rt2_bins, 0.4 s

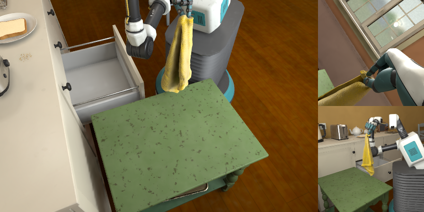R 460 61 979, 35 52 -78, 2 83 56, 0, tips 17 35 125, 16 54 126, 7 44 68, -10 41 61, -21 40 55. Camera 1096 311 1383, -53 -29 -80, -48 88 0

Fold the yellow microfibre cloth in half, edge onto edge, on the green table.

0 113 131 134 127 121 143 254 128 128 128 128 128 128 128 128 128 128 128 128 128 128 128
